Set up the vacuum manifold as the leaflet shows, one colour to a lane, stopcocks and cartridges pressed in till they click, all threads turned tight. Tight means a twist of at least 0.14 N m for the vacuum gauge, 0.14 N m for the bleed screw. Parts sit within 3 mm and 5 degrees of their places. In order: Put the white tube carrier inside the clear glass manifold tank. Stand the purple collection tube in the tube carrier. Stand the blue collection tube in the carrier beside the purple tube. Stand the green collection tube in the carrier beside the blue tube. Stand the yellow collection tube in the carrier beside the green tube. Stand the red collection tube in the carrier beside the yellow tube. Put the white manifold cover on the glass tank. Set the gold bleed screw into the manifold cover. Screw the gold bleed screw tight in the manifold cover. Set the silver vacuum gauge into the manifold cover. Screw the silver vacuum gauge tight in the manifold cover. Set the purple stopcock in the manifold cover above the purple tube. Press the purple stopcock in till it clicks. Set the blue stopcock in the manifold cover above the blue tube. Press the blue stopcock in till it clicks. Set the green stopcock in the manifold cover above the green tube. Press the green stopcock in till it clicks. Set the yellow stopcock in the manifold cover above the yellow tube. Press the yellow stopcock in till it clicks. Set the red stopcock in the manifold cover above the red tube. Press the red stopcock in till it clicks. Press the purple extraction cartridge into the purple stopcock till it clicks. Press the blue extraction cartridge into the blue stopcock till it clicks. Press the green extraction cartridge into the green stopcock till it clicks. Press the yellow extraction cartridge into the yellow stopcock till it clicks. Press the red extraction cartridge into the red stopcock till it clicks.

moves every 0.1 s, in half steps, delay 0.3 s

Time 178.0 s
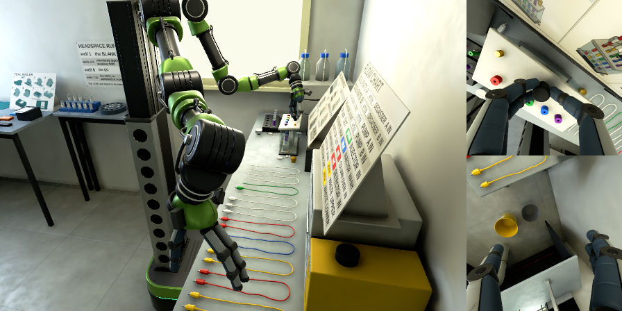C527 R487605346514595471586474456126t500425646i512574647m488574647e467549437 L578640629501600500531500405015t500515643i512484645m488480646e487595632

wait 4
L500504500504498505500
L504512498510496507500
L505518497512496508500
L504522500510496508500
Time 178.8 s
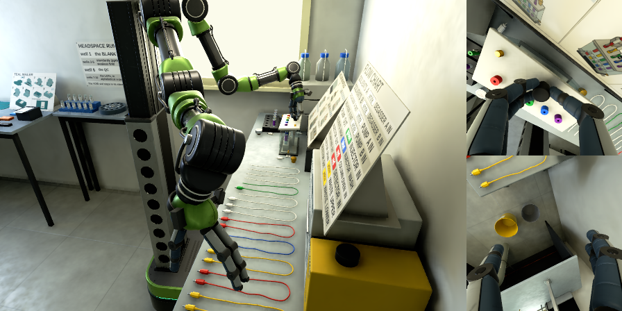C527 R487605346514595471586474456126t500425646i512574647m488574647e467549437 L578641629500600501531501405015t500515643i512484645m488480646e488595632

L500520500t500465478m500538477
L496516500
L490510498
L488504497
